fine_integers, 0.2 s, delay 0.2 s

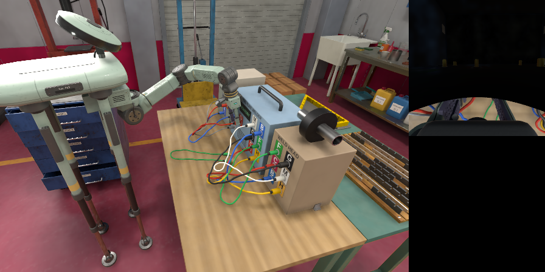R 677 -347 976, 24 -7 -97, -28 -96 0, 33. Base. Camera 33 -1096 1549, 42 70 -57, 86 -52 0
67684,-34716,97631,30490,-4398,3911,3270,0,0,0

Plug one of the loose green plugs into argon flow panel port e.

62699,-37141,99315,30049,-6020,3853,3274,17,-7,0
